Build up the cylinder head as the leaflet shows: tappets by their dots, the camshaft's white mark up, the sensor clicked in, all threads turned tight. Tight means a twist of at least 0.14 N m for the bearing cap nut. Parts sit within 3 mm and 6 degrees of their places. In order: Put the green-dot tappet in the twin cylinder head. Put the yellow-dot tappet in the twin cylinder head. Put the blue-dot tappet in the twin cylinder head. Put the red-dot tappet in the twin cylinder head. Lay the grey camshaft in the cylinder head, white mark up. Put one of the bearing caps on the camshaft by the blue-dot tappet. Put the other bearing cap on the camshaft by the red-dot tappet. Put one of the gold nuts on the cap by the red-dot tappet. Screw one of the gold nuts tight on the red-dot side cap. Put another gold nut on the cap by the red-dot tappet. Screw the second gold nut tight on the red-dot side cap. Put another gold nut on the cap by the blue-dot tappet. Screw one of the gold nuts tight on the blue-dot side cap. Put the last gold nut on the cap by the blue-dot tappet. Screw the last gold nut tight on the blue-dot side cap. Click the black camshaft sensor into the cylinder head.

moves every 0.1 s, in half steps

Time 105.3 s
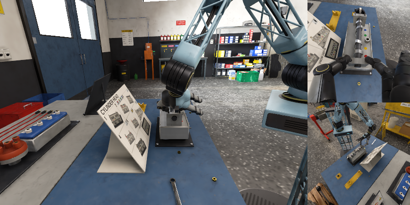C519 R521568424506568573600496495041t500464675i530619662m500528677r470615665e581438421

hold
Rr500502498
hold
R501508502
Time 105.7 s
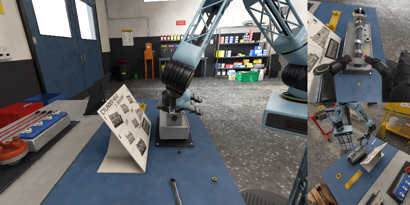C519 R521568424506568573600496495040t500464675i530619662m500528677r470616665e581438421

Rr500498501
Rt500503500m500499500r500499501
Rt500493501i500502498m500510502r500503498
Rt500482501i500505496m500523502r500508494
Rt500479500m500527501r500508493
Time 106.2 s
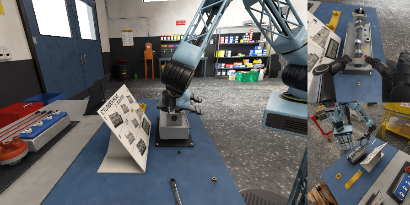C519 R520568424506568573600496495049t500459676i530619662m500531677r470619662e581438421

Rt500482500m500529501
Rt500490499i500505496m500513499
Rm500504500r500503497
Rt500499500m500499500r500503497
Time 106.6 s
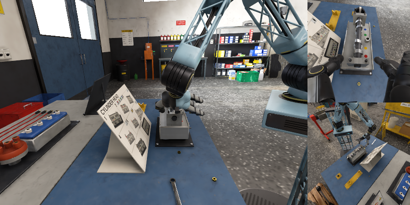C519 R521569424506568573600496495091t500442676i530624658m500557678r470620661e581438421

R500498500i500501499
R500492500
R500484500r500503497
R500474500r500503497
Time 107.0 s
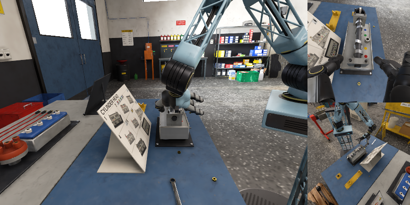C519 R521567424506568573600496495090t500442676i530625657m500556678r470619662e582438421

R501468502r500503497
R501470502r500503497
R501480502r500503497e508494509
R498490501e502498509
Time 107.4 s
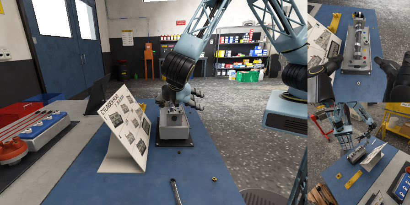C519 R521562424506568573600496495090t500442676i530625657m500556678r470616664e585435422

R498496501r500505496
Rr500506495
hold
Rr500505496
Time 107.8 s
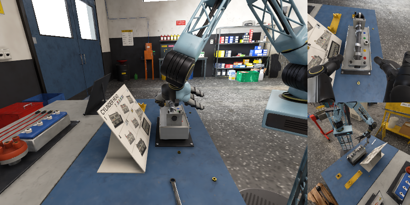C519 R521561424506568573600496495090t500442676i530625657m500556678r470618663e585435423

Rr500505496
Rt500498500m500501500
Rt500489503m500510502r500503497
Rt500477503m500521502r500502498
